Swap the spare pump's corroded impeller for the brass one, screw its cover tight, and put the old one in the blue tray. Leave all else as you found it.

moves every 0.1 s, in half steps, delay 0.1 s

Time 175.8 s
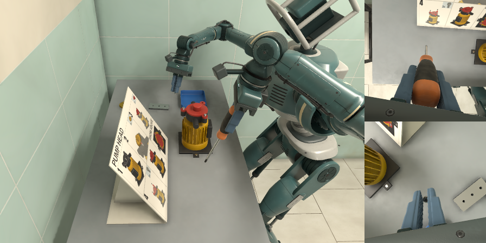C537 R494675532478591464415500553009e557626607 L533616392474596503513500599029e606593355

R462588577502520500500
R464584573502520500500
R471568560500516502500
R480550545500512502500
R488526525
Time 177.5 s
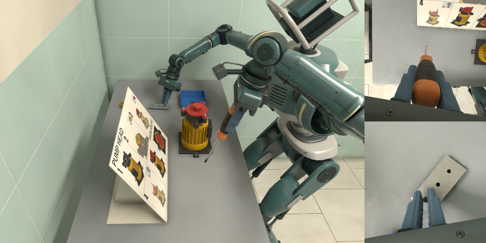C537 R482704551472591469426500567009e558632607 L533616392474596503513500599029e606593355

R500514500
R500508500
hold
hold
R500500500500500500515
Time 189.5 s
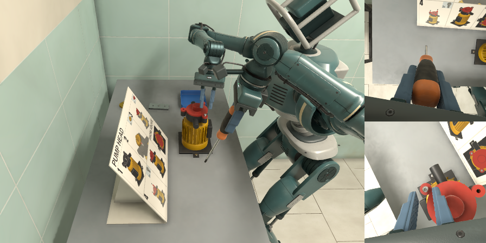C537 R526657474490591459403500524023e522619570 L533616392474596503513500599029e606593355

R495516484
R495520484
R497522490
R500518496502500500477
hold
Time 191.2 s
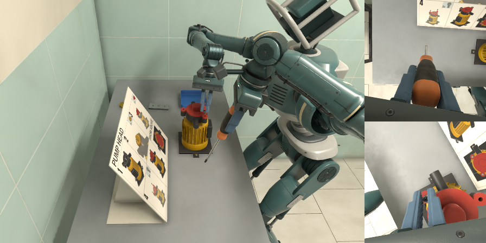C537 R524658471489591460403499525009e521619567 L533616392474596503513500599029e606593355

R443482586500512500500
R434492601500514500500
R429496609500516500500
R427502611500516500500
R429510607500516500500e563506565
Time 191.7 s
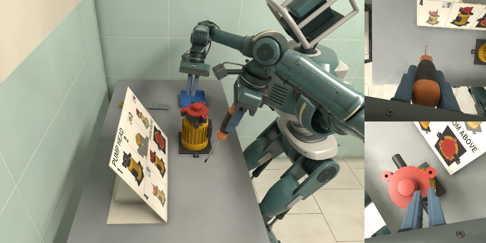C537 R510654494485591461406500535009e533621587 L533616392474596503513500599029e606593355

R434528599500516500500
R439546591500516500500
R441566584500516500500
R444578580500516502500
R446582578500516502500
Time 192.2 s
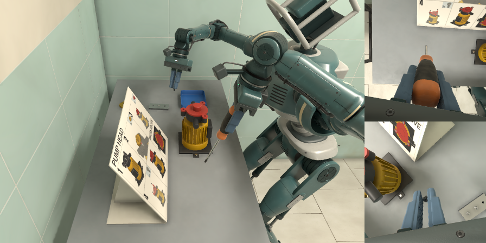C537 R491665522479591463413500550009e549626602 L533616392474596503513500599029e606593355

R446582578500516500500
R446580576500516500500
R446580576500516502500
R448580576502514502500
R450576572500514500500
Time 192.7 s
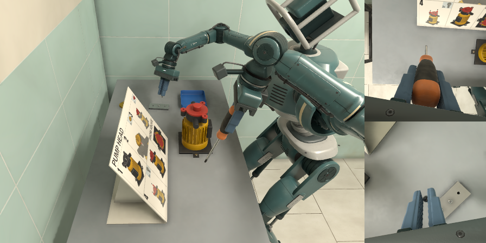C537 R477687543474590466421500561009e553631604 L533616392474596503513500599029e606593355

R459560557500512500500
R473540540500508500500
R486520519
R496506506
hold
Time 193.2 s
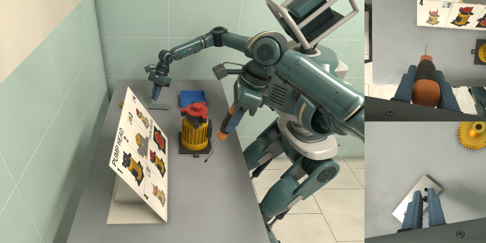C537 R469699555472591468425500567009e551633603 L533616392474596503513500599029e606593355

R500498500
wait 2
R496504496500502500500e496496498
R493508491e492494495
R489512487e487502491
R489516487
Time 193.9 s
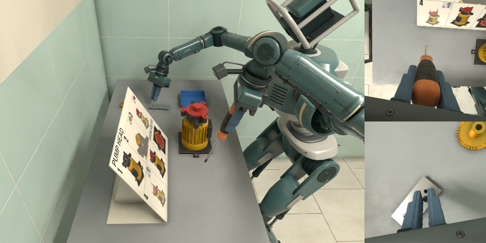C537 R468700554471591469426500567009e549633602 L533616392474596503513500599029e606593355

R493520491
R496520498
R500518500
R500516500
R500510500
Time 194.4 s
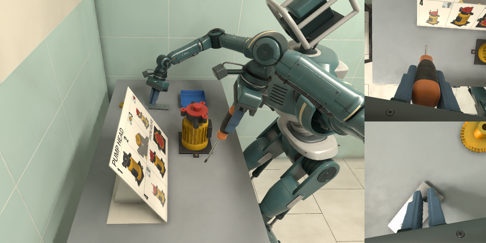C537 R467704552472591469426500567009e548635601 L533616392474596503513500599029e606593355

R500506500
hold
hold
R500504500500500500515
hold
hold
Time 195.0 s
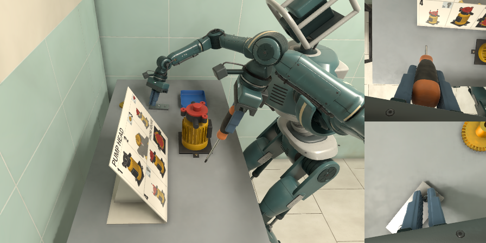C537 R467706552471591469426500567016e548635600 L533616392474596503513500599029e606593355

hold
R500498500
R500490500
R502478498
R511456485500496500500
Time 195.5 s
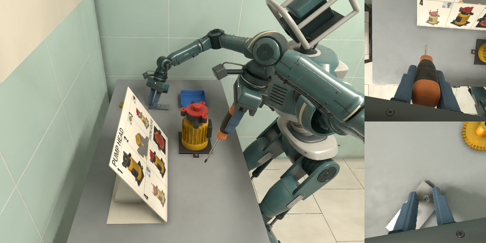C537 R467705552471591469426500567024e548635600 L533616392474597503513500599029e606593355

R525438468500492500500
R538422445502488500500
R552416428502484500532
R558414420500480500500
R561414418500480500500
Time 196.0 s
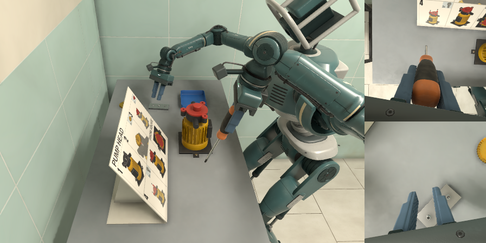C537 R476686539474591467420499560032e550630603 L533616392474597503513500599029e606593355

R561414416500480498500
R561414414500480498500e473474484
R563416417500480498500e470472480
R563418417500482500500
R567432415500482500500
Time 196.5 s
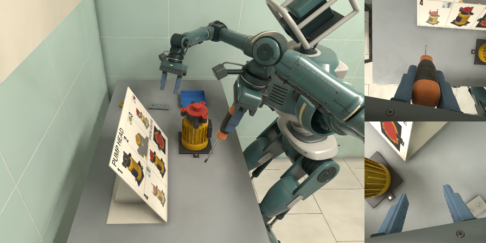C537 R492663517481591463410499544056e543624598 L533616392474597503513500599029e606593355

R573450415500482498500
R579470416500482498500
R581482416498482500500
R574490426498484500500
R561492439500488500500
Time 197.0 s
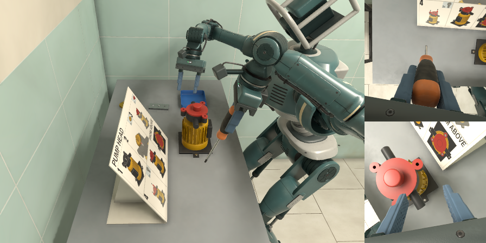C537 R512653494487591460404499530056e532620587 L533616392474597503513500599029e606593355

R537494461500492500500
R518498481
hold
hold
R500500500
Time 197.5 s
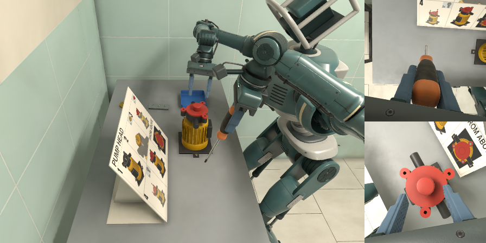C537 R519652487489591460403499525056e529619582 L533616392474596503513500599029e606593355

hold
R500502500
R498510496
R497520492
R495534486500498498500
R493542481e491512487
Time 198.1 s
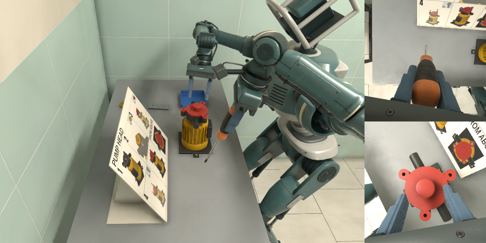C537 R519655486489591460403499525056e528620582 L533616392474596503513500599029e606593355

R495540482
R497528486
R498516494
R498508498498500500460
R498502500498500500460
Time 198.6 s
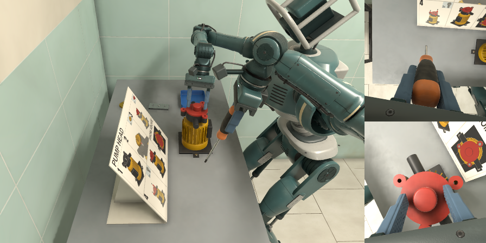C537 R518663482490591459403500524056e527623579 L533616392474596503513500599029e606593355

R500500500500500500460
R500498500500500500460
R500500500500500500462
hold
R500498500
R500494500
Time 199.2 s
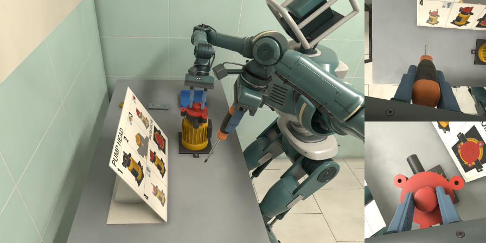C537 R518663482490591459403500524035e527623579 L533616392474596503513500599029e606593355

R500488500
R498474502
R493464510
R479464532
R463472557
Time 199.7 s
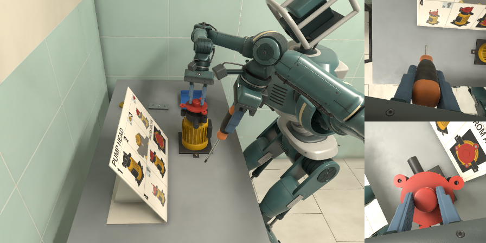C537 R516657485490591459403500524035e528621581 L533616392474596503513500599029e606593355

R450484580
R438496595
R434502601
R436506597e550506548
R445524584e541506537
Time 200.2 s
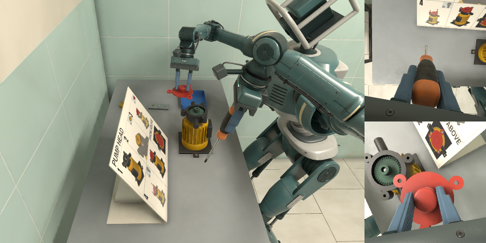C537 R500656509490591459403500524035e541623596 L533616392474596503513500599029e606593355

R457550567e534510529
R470582544500500500500
R482604527
R488614519
R489610515
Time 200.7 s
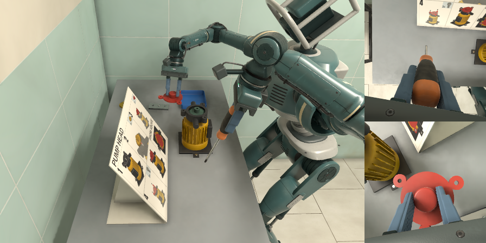C537 R493675520490591459403500524035e546627600 L533616392474597503513500599029e606593355

R493602510
R498590506500502500500
R500572502
R500554500
R500538500
